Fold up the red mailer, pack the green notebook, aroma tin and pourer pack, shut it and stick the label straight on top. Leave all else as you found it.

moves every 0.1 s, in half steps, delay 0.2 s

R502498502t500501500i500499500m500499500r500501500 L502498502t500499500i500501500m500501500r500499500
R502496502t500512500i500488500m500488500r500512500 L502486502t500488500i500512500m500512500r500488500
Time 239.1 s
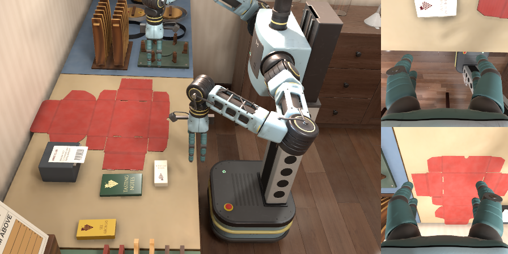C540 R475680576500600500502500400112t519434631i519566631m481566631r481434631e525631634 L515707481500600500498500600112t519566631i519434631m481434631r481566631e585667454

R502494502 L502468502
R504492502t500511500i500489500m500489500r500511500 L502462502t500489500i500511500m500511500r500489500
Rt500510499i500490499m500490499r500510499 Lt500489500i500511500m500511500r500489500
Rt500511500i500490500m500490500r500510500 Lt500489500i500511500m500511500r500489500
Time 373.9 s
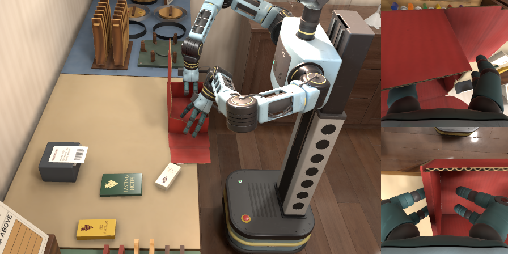C540 R511731585499600500507500400035t519474611i519525610m481525610r481474611e543645646 L510729531452584474510476403104t518566631i519446634m481435631r481565631e546665472

L510460508i500480482
L520414511i500497497e496456508
L525390513i500519517e498446510
L530402489510494498500i500526520e519456473
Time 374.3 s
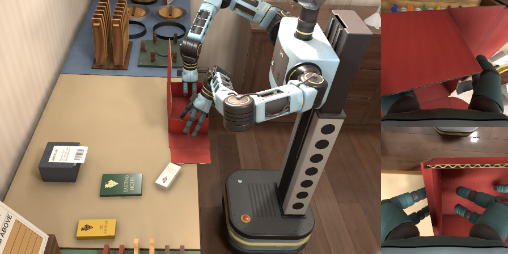C540 R510731585500600500507500400035t519475610i519525610m481525610r481474610e543644647 L511726533453584472510474404112t518566631i519402609m481435631r481565631e546664474

L532432447532486491500i500526519
L536460406551478484500
L541478380565472481500i500512505
L545484372569470479500
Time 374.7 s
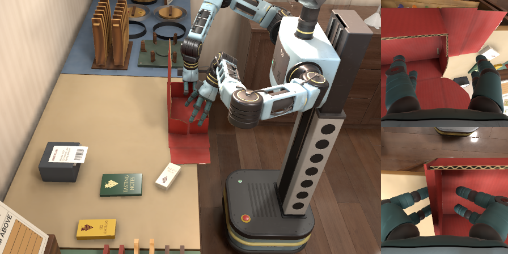C540 R510731585500600500507500400035t519475610i519525610m481525610r481475610e543644646 L515714530456587478513482403112t518566631i519425628m481435631r481565631e549659469

L544486370571468479500
L545486372571468479500
L543488372571468479500
L535488392559474483500
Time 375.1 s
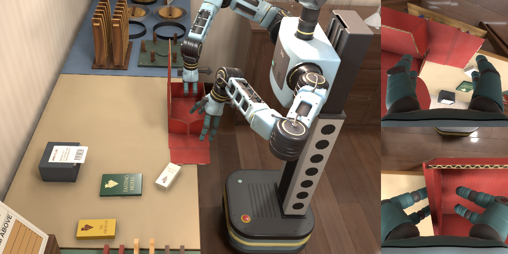C540 R511731584500600500507500400035t519475610i519525610m481525610r481475610e543644647 L522712510468595507529517406112t518566631i519433631m481435631r481565631e576663444

L523490431540482490500
L511494468
hold
L502500500500500500500
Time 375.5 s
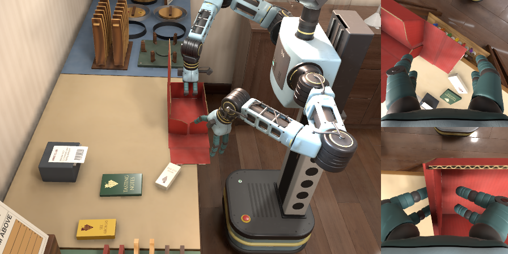C540 R511731584500600500507500400035t519475610i519525610m481525610r481475610e543644646 L527710494473591533543542420112t518566631i519434631m481435631r481566631e607665437

hold
hold
hold
hold
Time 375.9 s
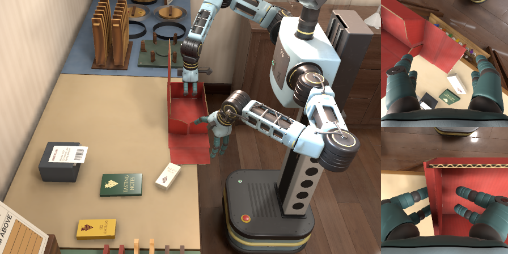C540 R510731584500600500507500400035t519475610i519525610m481525610r481475610e543644646 L527710494473590533544542420112t518566631i519434631m481435631r481566631e608665437

hold
L502500502
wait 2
Rt500498503i500502502m500502502r500498503
Rt500489512i500511512m500511512r500489512
Rt500476520i500525520m500525520r500475520
Rt500468519i500535519m500535519r500466519
